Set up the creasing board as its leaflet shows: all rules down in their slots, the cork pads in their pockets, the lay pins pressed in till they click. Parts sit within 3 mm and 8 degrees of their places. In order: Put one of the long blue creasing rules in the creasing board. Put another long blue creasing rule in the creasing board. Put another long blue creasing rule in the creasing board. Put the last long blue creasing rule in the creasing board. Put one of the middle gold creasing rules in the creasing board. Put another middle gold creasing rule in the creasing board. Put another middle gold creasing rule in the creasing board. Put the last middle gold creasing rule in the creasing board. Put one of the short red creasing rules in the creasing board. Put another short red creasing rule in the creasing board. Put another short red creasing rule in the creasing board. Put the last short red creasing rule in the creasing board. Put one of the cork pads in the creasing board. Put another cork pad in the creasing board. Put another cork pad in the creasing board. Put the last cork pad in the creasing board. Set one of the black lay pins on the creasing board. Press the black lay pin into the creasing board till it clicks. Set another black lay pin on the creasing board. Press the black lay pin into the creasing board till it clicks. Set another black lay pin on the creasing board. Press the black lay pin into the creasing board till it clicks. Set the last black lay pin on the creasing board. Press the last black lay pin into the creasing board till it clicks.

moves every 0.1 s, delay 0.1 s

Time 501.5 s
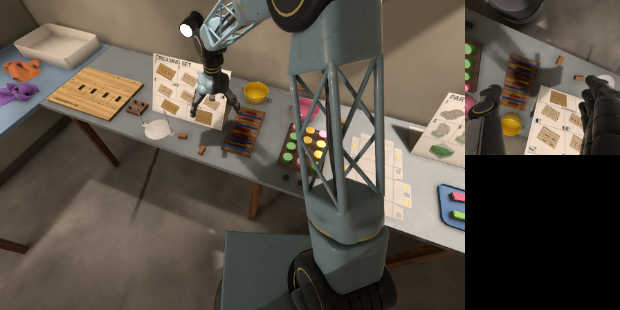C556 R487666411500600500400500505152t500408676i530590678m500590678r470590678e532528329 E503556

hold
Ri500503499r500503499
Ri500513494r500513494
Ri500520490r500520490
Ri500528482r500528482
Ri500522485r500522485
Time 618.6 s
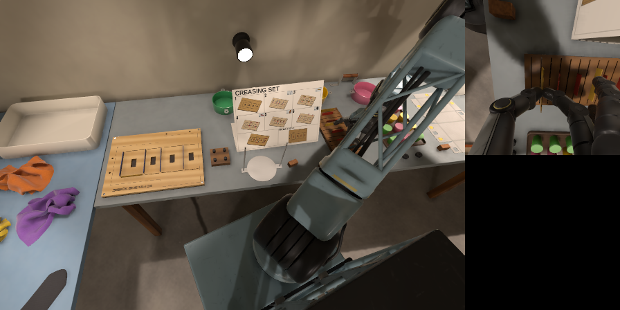C556 R641709408499600504481496598000t500488675i530600674m500508677r470605672e605548346 E475556

R474449496r500497501
R471448496r500499500
R469449495499501500500
R467450495r500497501
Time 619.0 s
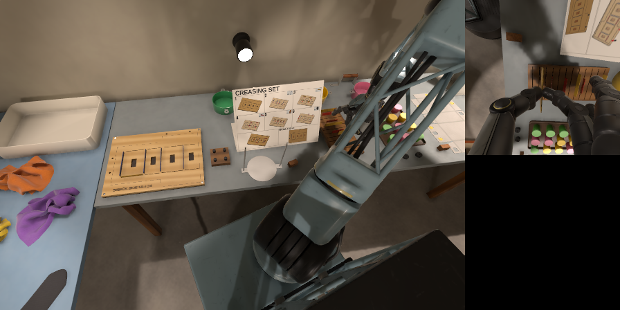C556 R631688406499600505481495598000t500489675i530597676m500508677r470602673e593534338 E475556

R462455494500500500500
R458460493500500500500r500495502
R452467493r500495502
R448473493
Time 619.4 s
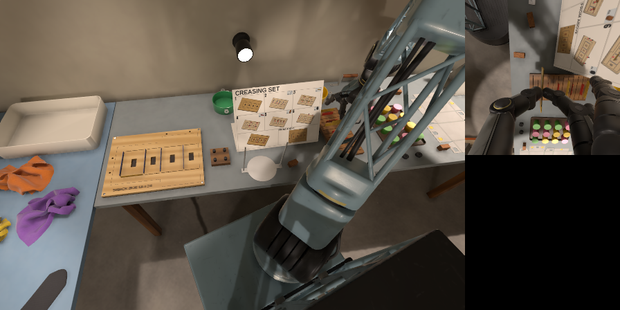C556 R615670403500600505482495598000t500488675i530597676m500508677r470598675e578520328 E475556

R445479493
R444483492500500500500
R442487492
R441491492500501500500
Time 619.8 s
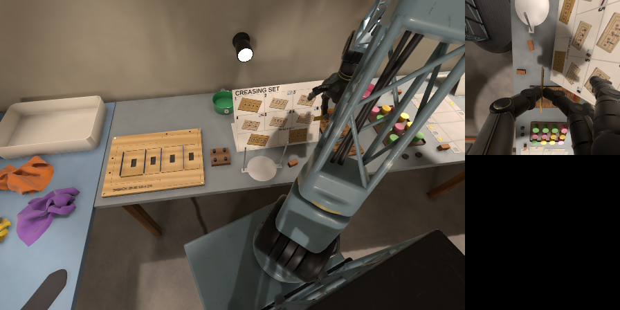C556 R592662400501600506482495598000t500488675i530597676m500508677r470596676e564512320 E475556

R442494492
R442496492
R441498492
R441499492500500500500
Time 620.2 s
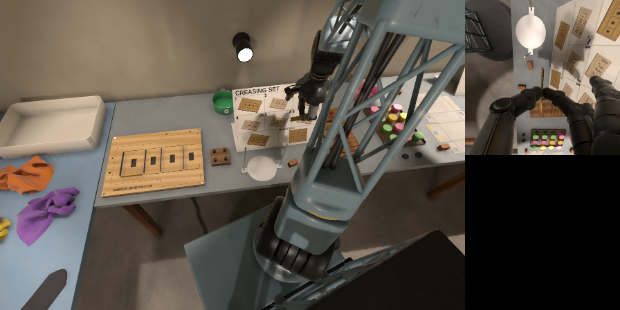C556 R568659397501600506483495598000t500488675i530597676m500508677r470596676e552508314 E475556

R440500492501500500500
R441499492
R441500492
R442500493e489499497
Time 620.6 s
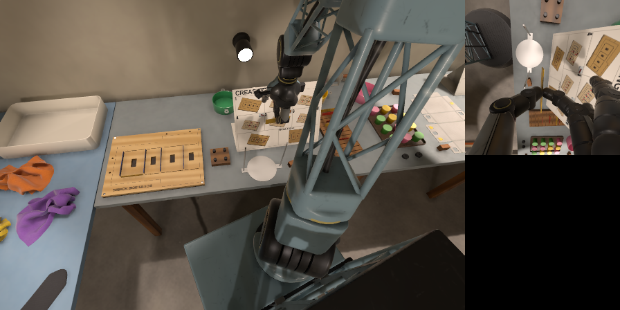C556 R544659394502600507483494598000t500488675i530597676m500508677r470596676e544506310 E475556

R441502493
R441503494500501501500
R440505496
R440506497501500500500
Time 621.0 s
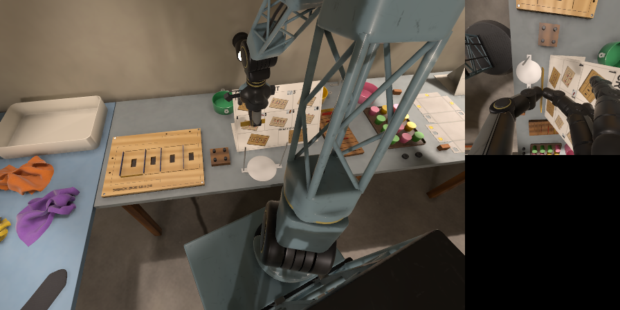C556 R519660391502600507484494598000t500488675i530597676m500508677r470596676e539506310 E475556

R441508497
R441509497
R442511499
R442512501
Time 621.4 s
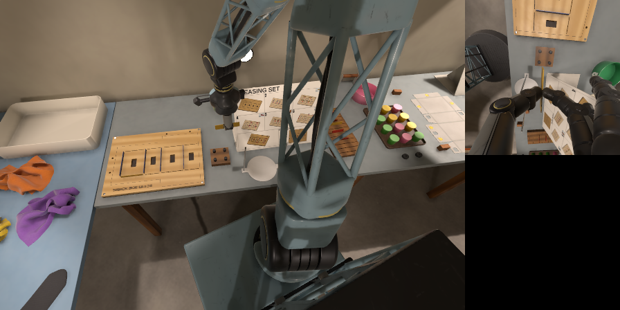C556 R495664390503600508483493598000t500488675i530597676m500508677r470596676e531508315 E475556

R443514502501501500500
R443514503
R443516504
R443518504e471518527
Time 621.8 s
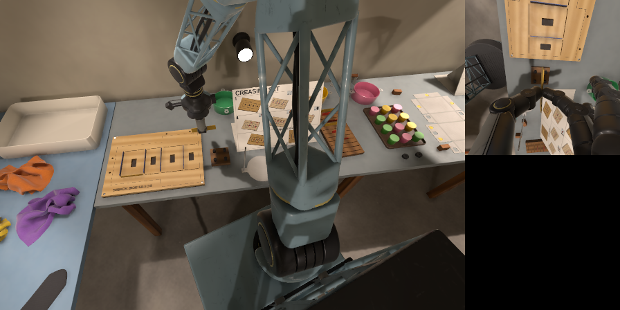C556 R472669391504600508485493599000t500488675i530597676m500508677r470596676e521513325 E475556

R444520506501500501500e470520527
R445520507
R446521508
R446522508501500500500
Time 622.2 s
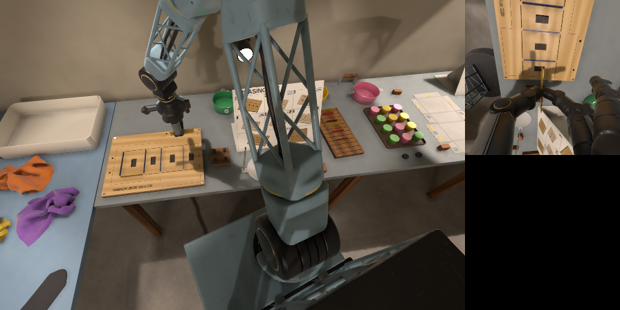C556 R449677393504600508485492599000t500488675i530597676m500508677r470596676e507521336 E475556

R446523509
R447523509
R447523509501500501500
R447523509
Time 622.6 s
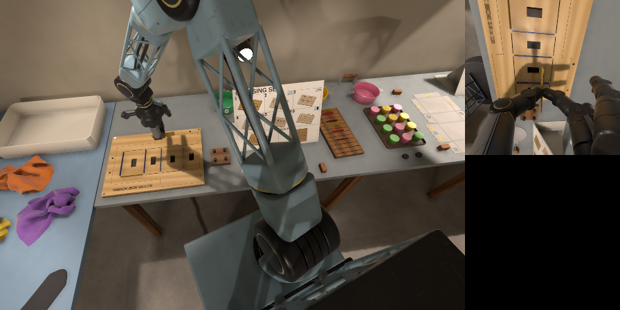C556 R427687397505600509485492599000t500488675i530597676m500508677r470596676e491532345 E475556

R446523509e464534513
R446523509501500500500e464536512
R447524510e464538511
R449526509502501500500e465539509
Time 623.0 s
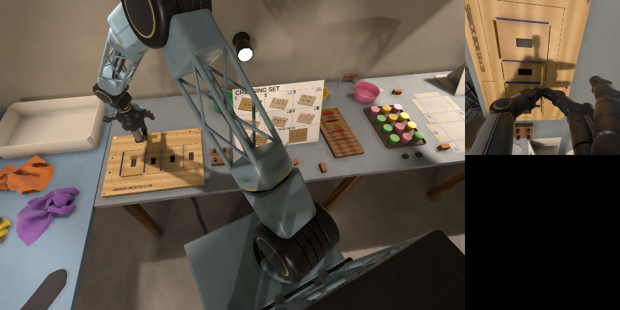C556 R404697400505599509485492599000t500488675i530597676m500508677r470596676e476546350 E475556

R455530508e467540508
R462533507e471538506
R475530505
R485525503
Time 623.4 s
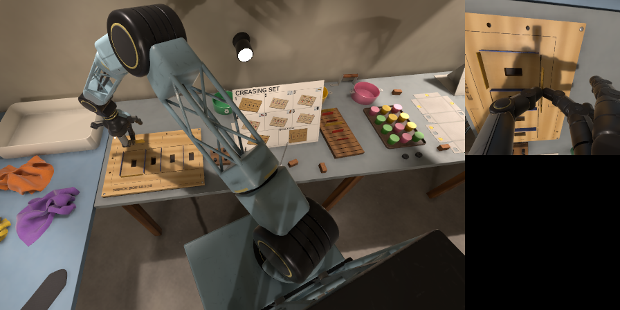C556 R387710403506599510486491599000t500488675i530597676m500508677r470596676e462564354 E475556

R494516501
R498509500
R501505500
R501503500
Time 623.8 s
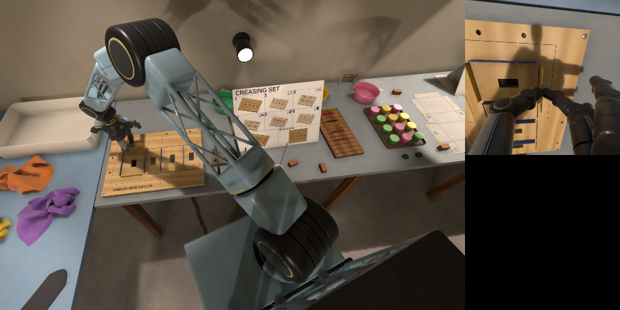C556 R384716403505599510486490599000t500488675i530597676m500508677r470596676e457571355 E475556

R501502501
R501501501
hold
hold
